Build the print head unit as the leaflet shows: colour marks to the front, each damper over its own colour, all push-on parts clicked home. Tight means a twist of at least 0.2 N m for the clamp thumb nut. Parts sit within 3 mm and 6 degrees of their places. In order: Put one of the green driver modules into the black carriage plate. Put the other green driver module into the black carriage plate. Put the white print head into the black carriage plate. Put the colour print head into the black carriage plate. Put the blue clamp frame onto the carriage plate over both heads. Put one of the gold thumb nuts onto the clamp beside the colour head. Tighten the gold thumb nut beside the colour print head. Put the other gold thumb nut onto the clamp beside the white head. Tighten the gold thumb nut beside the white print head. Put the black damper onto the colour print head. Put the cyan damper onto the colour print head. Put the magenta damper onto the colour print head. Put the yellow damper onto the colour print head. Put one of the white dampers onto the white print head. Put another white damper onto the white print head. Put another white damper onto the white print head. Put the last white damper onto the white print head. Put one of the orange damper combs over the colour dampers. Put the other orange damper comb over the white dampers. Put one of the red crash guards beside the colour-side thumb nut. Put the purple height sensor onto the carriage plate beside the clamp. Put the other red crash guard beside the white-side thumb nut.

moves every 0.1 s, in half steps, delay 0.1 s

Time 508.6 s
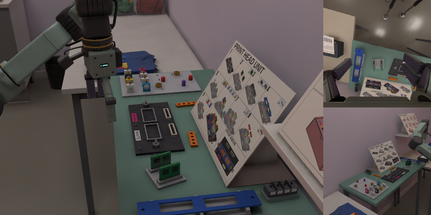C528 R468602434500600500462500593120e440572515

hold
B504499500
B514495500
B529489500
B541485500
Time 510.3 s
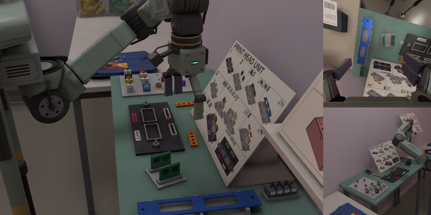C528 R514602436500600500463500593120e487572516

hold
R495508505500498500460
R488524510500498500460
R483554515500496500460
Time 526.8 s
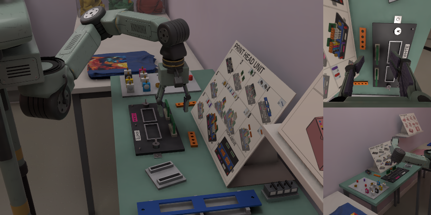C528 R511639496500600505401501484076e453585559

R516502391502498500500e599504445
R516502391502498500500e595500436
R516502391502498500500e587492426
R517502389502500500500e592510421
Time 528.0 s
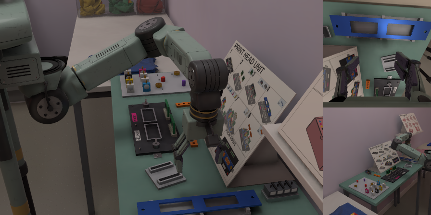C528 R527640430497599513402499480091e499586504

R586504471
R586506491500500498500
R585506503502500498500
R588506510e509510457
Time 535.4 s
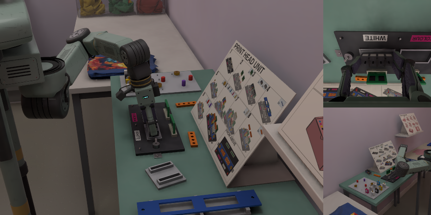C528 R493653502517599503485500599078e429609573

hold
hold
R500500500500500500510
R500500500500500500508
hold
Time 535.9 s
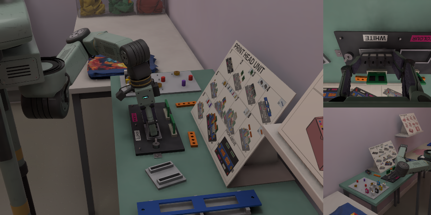C528 R492653502517598503485500599082e429609573

hold
hold
hold
R500476500
R502452500500498500460
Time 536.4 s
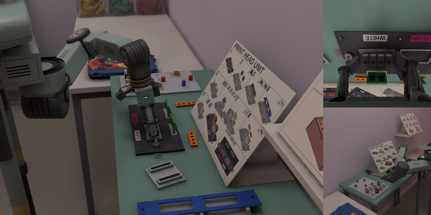C528 R492653502517599502485500599086e429608572

R506442509500490502460
R514446523499476504460
R522466541496458507460
R529488557496442511500
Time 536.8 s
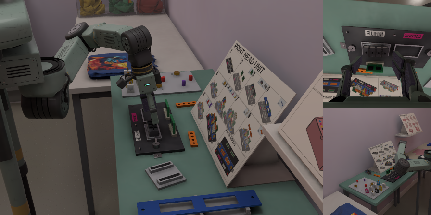C528 R494641506515599504473500596070e429601571

R536500565496434511500
R536500563494432509500
R536500565492432509500
R534500562492434509500
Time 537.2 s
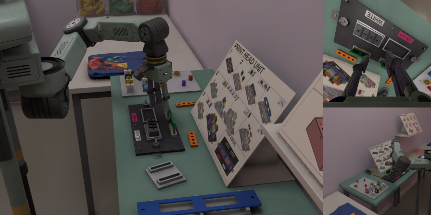C528 R502641519505600504431501573042e428597570

R536500563493434507500
R537500561491434504500
R536500563489434502500
R536500563489434502500
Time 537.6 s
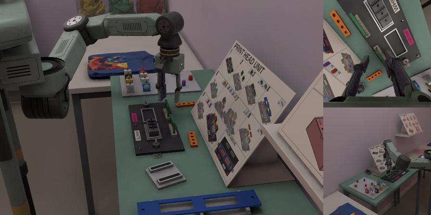C528 R510641532499600497405500532042e429596570

R539500559490434500500
R541500557490434500500
R542500556488434498500
R542500552489434496500
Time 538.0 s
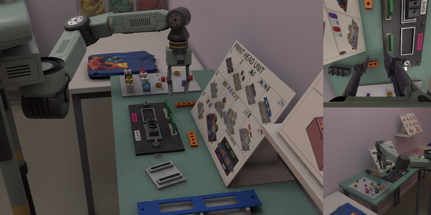C528 R518641545501599488401499484042e430596570

R547500550491432494500
R550500547491434492500
R553500541491434492500
R556500536492434490500e511490496
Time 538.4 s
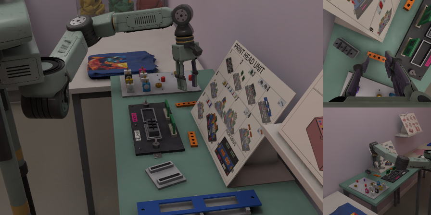C528 R528641555512598484421499438042e432597570

R562498527494434489500
R565498520496436489500
R571500513496436489500
R569504510497438487500
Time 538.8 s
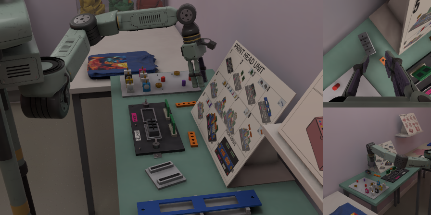C528 R541641561525596488459499409042e437594568

R554514507498452489500
R534522503500470492500
R516518499501488496500
hold
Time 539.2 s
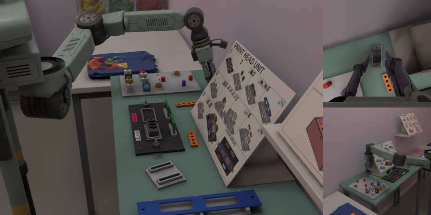C528 R551644562534594495489499401042e440594567

hold
hold
R498518500500498500500
R496538501
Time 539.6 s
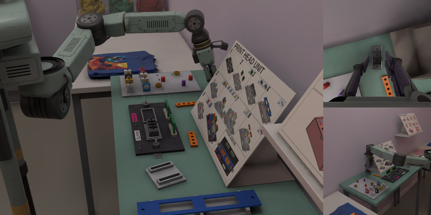C528 R551645562534594496489500401042e440594567

R498546502
R498540500500500500478
R500522498
R500510500
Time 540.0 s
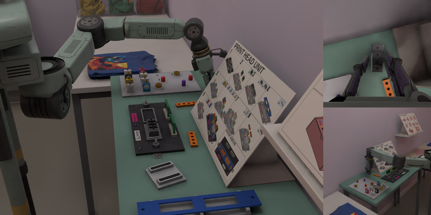C528 R551653562534594496490499401040e440598568

hold
hold
hold
hold
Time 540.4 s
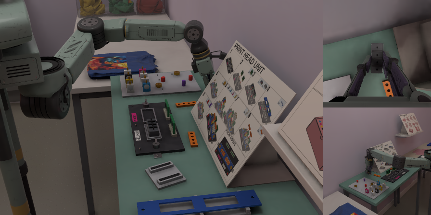C528 R551654562534594496490500401029e440598568

R496478499500498500500
R490454500500494500500
R464446495502478500500
R435456489500460500500e439464500
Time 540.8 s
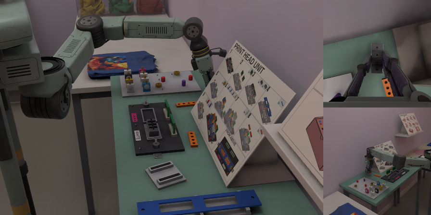C528 R549648562534594498494500400029e436593568

R413474488500444500500e422478504
R402486488498436500500e419496506
R397492487500434502500e425508507
R397494485500434502500e432502502
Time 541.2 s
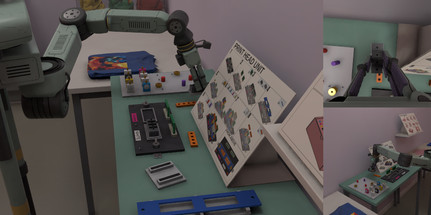C528 R531643560533594512534500406029e420591569

R402494482500436502500e443500499
R404494478498434502500e452500496
R410494471498434502500e463490492
R415494466500434502500e478494496
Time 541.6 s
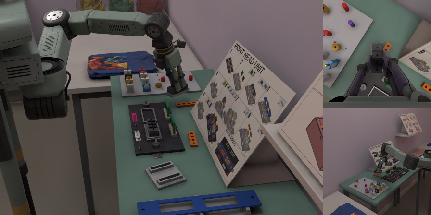C528 R510642556524594525574499432029e408590568

R423494456500434502500e495488495
R434494446500432502500e508470489
R449494428500434502500e532448482
R465496413500436502500e558460487
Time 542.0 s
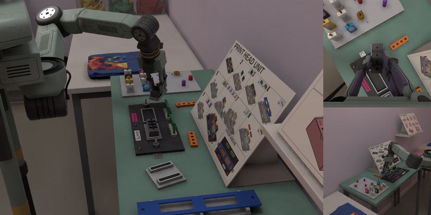C528 R494640546510594534597499474029e409584566

R475508413500440502500e574482497
R484524427498452502500e568492498
R491536455498470502500
R496536479
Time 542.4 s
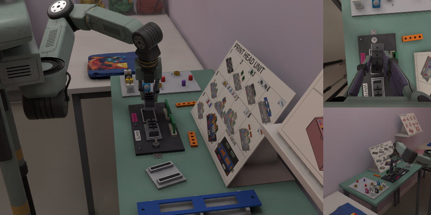C528 R489643529496594534599500513029e422581564

R499524494498498500500
R500510498
hold
hold
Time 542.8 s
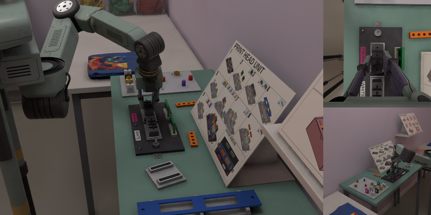C528 R489648528495594534599500515029e423582565

R502500500
R502504500502500500500
R502506500
R502508500
R500510500
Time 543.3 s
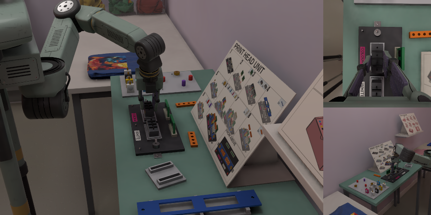C528 R490649528495594534599500515029e424582565

R500512500
R500510500
R500510500
R500510500
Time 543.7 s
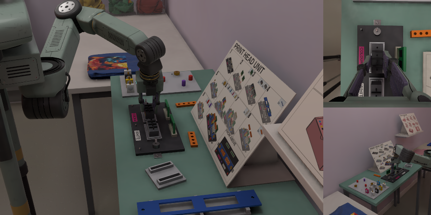C528 R490651528495594534599500515029e425582565

R500500500
hold
hold
hold
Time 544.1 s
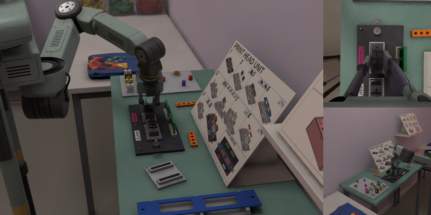C528 R490651528495594534599500515029e425582565

hold
hold
R500500500500500500510
R500500500500500500508
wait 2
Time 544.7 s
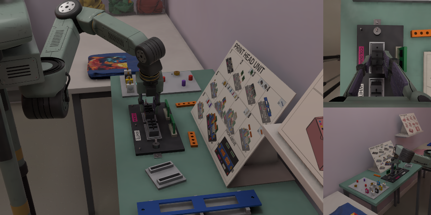C528 R490651528495594534599500515037e425582565

hold
hold
R500476500
R500452498500500500529
R502436490500504500500
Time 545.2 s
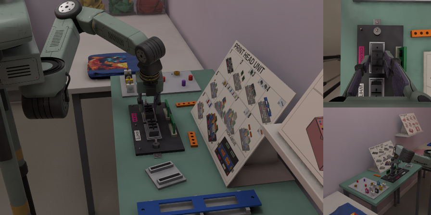C528 R490648528495594534599500515037e423580564

R507436477498510502500
R517456446496522501500
R527480416492534500500
R531498400492540500500e579508494
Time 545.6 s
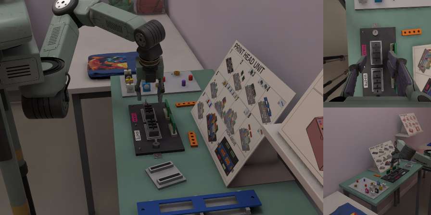C528 R492637520499595533600500504065e429577562

R532502394490542500500e600536498
R532506396489542502500e602538492
R532506396489542502500e597522477
R532504396491542504500
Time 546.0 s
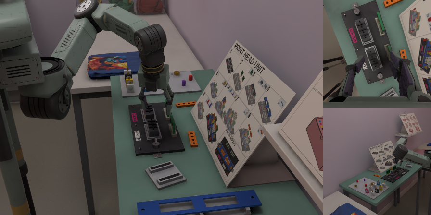C528 R499637498507597525596500473066e450582559

R532504396489542504500
R532506396489542504500
R532504396491544504500e584512450
R532504396491542504500e583516444
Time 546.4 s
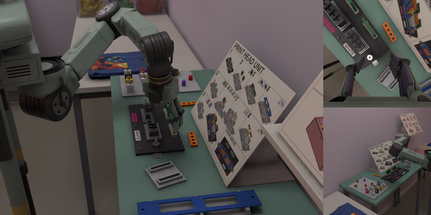C528 R505638476510598516583501444066e469583548

R532504394491542506500e580518439
R531504398493542507500e572516435
R532504396493544507500e570518429
R531504398493542507500e564518427
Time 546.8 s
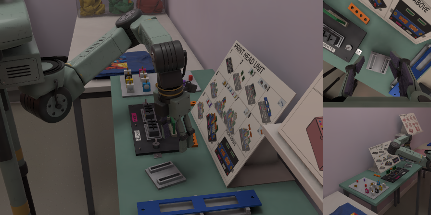C528 R512639453508599508562501421066e485586533

R532504396493542507500e561520421
R532504396494542507500e556522416
R532506396494542507500
R528516406495538505500
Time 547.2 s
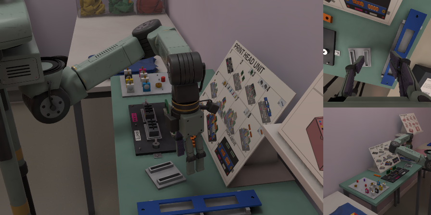C528 R518640431503600502534501406066e498591515

R524524421497532505500
R516534450497522504500
R508540479
R503528496498502498500
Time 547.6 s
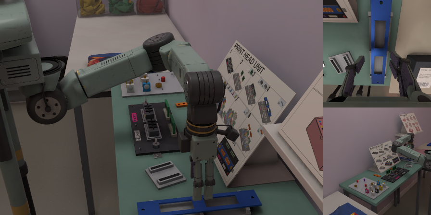C528 R522646417499600500514501401066e502595504

hold
hold
hold
hold
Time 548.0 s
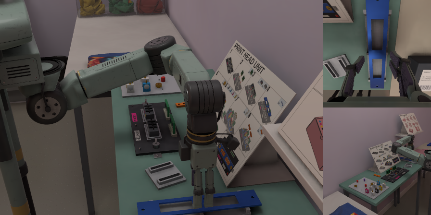C528 R522648417500600500514500401066e503596504

R502514500
R502528500500498500500
R502532500
R502528500500498500478
R500516500
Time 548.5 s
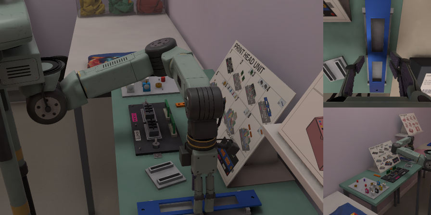C528 R523653417500600500515500401066e503598505

R500508500
hold
hold
hold
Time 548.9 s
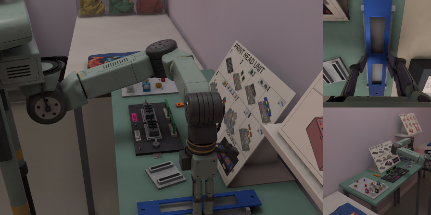C528 R523655417500600500515500401054e503599505

hold
R500478502
R493454503500504500500
R473440505500512500500
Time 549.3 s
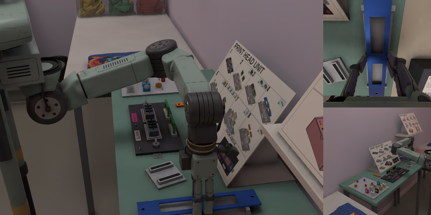C528 R523652417500600500515500401053e503597505

R450446514500520500500e491482516
R432466533500534500500
R426488554500544502500
R437498577502548502500
